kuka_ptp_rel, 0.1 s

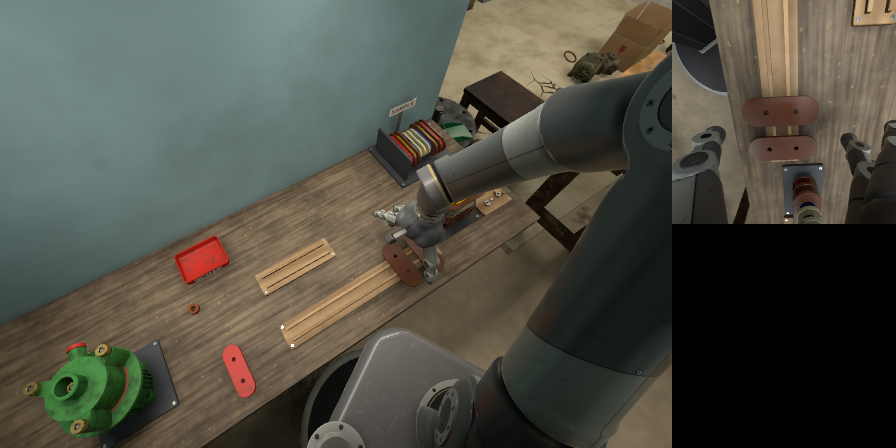R joints -5 26 26 131 -33 31 -12, 406 191 100, 0 1 -100, 57 82 1, 152, tips 0 -92 176, 30 125 157, 0 89 178, -30 118 163. Torso joints 794. Base. Head 29 60. Camera -1 189 846, 44 24 -87, 49 -87 0

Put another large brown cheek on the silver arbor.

PTP_REL {A1 -0.31, A2 0.69, A3 -0.16, A4 0.41, A5 -0.89, A6 -1.00, A7 -0.33}
